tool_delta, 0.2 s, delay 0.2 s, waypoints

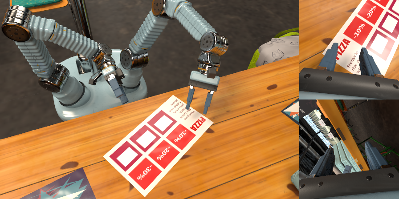R -109 740 608, 43 24 -87, 17 93 34, 70. L 165 679 508, -22 75 -63, -95 0 32, 50. Camera 1490, 0 78 63, 100 0 0

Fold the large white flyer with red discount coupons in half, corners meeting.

R513489507510509470500 L486495521501498499500
